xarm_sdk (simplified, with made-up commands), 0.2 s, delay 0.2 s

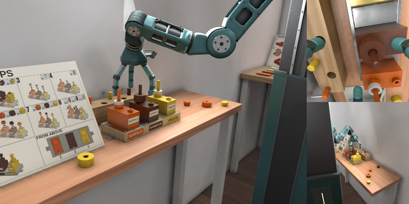R 431 -310 132, 0 0 -100, 31 95 0, 117, tips 0 -66 153, 58 33 152, -59 34 153. Base. Camera 854 586 397, -47 -83 -30, -87 48 4
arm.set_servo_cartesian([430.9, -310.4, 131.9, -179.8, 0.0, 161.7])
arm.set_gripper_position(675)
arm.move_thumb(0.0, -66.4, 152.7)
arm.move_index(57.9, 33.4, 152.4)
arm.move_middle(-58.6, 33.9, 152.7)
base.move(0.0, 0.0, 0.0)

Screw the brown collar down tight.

arm.set_servo_cartesian([418.0, -292.9, 125.7, -179.7, 0.0, 178.8])
arm.set_gripper_position(519)
arm.move_thumb(0.0, -58.0, 152.8)
arm.move_index(41.0, 24.0, 152.4)
arm.move_middle(-43.3, 24.8, 152.7)
